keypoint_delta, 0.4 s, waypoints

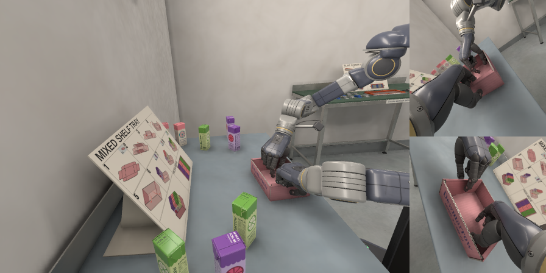R 233 396 606, -1 100 -1, -76 -1 -66, 18, tips 16 23 124, 16 70 126, 7 43 74, -10 40 66, -21 39 60. L 232 381 478, -4 94 34, 11 34 -93, 0, tips 16 -42 119, 16 -66 125, 7 -46 62, -10 -43 56, -22 -42 51. Base. Camera 1293, -3 37 93, 100 7 0

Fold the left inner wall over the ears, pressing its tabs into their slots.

R501516501506499506499500500t503495501i500497499m500500500r500500500l500500500 L497486515503505478503509479t500501500i500499499m500500501r500500500l500500500 B500500500
